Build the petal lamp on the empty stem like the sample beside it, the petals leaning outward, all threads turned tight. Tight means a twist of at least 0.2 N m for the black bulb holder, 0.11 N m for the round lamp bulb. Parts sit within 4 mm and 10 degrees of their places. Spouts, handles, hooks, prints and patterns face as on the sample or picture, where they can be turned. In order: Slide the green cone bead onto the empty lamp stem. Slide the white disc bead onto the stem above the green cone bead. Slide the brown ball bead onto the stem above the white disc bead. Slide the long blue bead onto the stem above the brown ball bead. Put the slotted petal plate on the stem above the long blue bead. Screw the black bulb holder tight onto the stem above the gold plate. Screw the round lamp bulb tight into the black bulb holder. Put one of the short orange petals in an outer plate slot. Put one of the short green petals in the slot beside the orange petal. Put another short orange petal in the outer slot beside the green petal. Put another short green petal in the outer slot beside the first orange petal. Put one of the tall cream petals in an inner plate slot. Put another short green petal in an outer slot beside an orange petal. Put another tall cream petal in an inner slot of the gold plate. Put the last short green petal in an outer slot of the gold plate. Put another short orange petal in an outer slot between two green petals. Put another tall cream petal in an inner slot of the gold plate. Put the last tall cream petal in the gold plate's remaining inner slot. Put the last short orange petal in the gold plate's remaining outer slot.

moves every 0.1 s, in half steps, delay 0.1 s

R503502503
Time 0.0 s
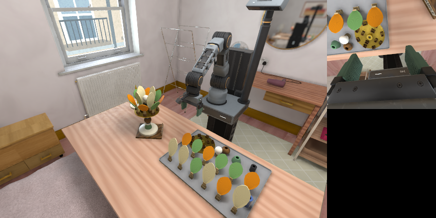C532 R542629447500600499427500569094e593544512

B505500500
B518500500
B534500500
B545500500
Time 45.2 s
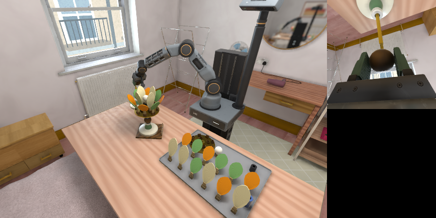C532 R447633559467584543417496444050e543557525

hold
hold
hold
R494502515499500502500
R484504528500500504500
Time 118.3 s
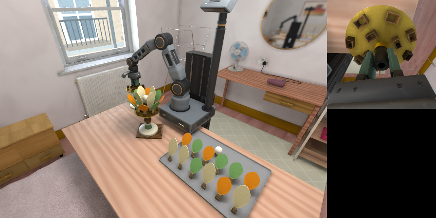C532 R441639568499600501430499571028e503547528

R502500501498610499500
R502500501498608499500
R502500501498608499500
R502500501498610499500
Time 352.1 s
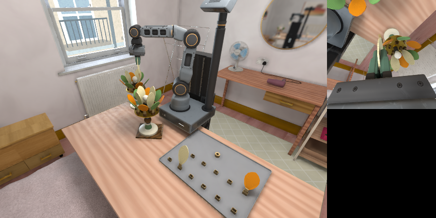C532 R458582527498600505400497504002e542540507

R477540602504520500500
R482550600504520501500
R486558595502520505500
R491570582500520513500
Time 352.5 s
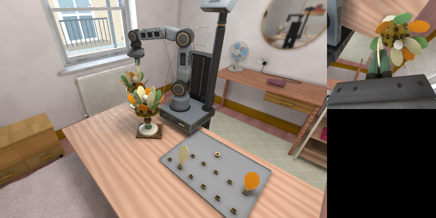C532 R454592548497600506402496518002e532539509

R494578568499518519500
R498580557499516519500
R499574549500514517500
R499558532500508513500
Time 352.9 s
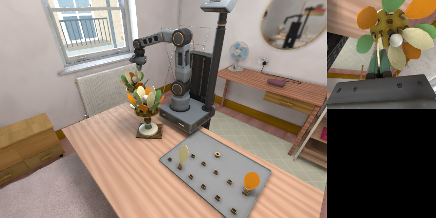C532 R453608561485599506406484530002e529539511

R501540515500504506500
R500520504
hold
R500502500
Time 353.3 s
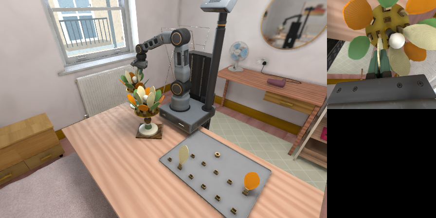C532 R453614563482598506407481531002e528539512

hold
R500502500
R502508501
R502516501
R502520501502500501500
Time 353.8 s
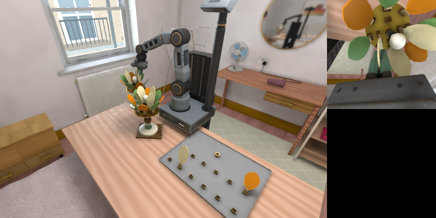C532 R454615563482598506407481532002e528539512

R500520500
R500518500
R500516500
R500516500
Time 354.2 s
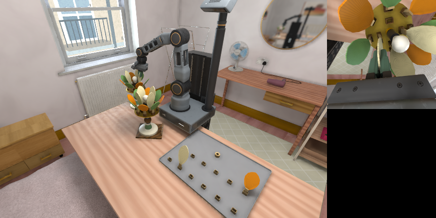C532 R454620563482598507407480531002e527539513

R500514500
R500508500
hold
R500502500
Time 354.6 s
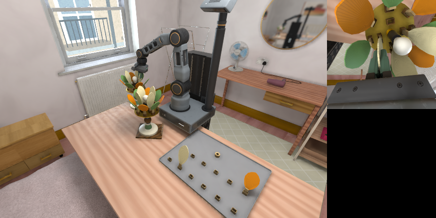C532 R454621563481598507407480531002e526539514

hold
R500502500500500500520
hold
hold
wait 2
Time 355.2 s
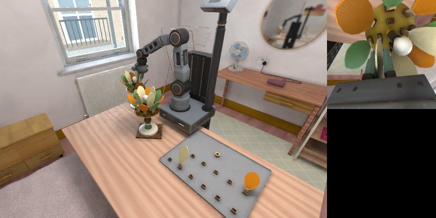C532 R454622563481598507407480531021e526540514

hold
R500496500
R503482499
R507464498
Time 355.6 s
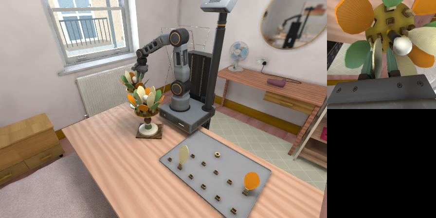C532 R454620563482598507407480531022e527539513

R511444498
R513432494
R511438487501498498500
R510450480502496494500
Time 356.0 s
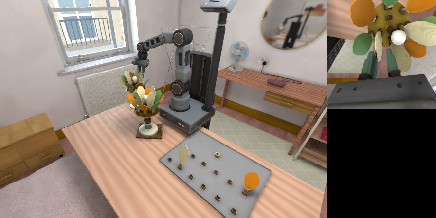C532 R457607561482598507407480531022e532539509

R510462463504492489500
R511470442506488483500
R514472422508486479500
R519470409510484478500
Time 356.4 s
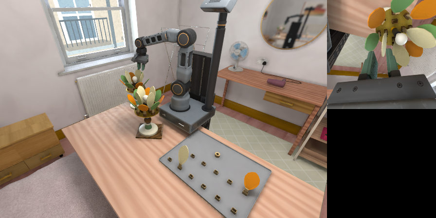C532 R459600549492599511403490523022e538539506

R528474404511480481500
R534482404513480483500
R538490405514480486500
R541494407513480488500
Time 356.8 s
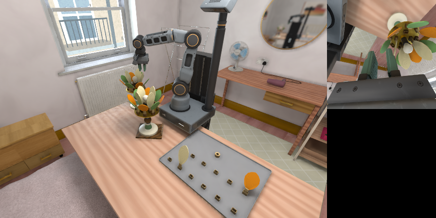C532 R466595528502598521400501508022e549541507

R544496405512480490500
R546498406512480490500
R547502409512480492500
R547504409511480493500
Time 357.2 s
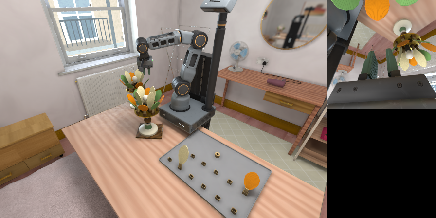C532 R476595508505595532401508493022e555543516

R547508409511480493500
R547512409507480494500
R548518407501480496500
R548524407501480498500
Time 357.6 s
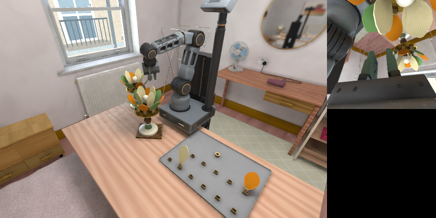C532 R487597488502592538403511479022e549543524

R547530409498480499500
R547534409494482498500
R549538409492482499500
R546542411489482502500
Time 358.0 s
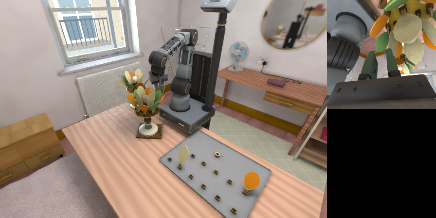C532 R497604469497593536407511465022e540541523

R546546412486484503500
R546548412484484503500
R546552412482484502500
R545554414480484503500
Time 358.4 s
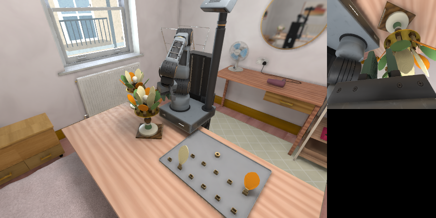C532 R507614450490596526412504453022e533539515

R545556414477484504500
R545558414477484504500
R544560416477484504500
R544558416476484506500
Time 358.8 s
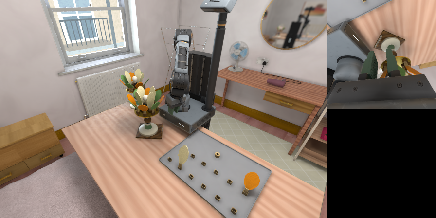C532 R517626432484598509418492443022e531539503

R544558416476484506500
R544558416477484504500
R544558416475486504500
R543556420477486504500
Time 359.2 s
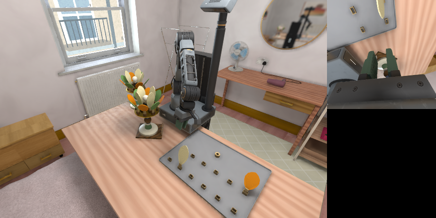C532 R526638414479597491426479436022e533542489

R533552434482488504500
R523546451487490501500
R509538471492494499500
R499532487
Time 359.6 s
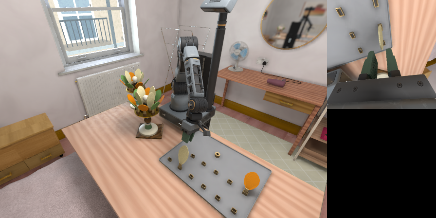C532 R532648403479596480431471434022e535546478

R496518494
hold
hold
R498512499
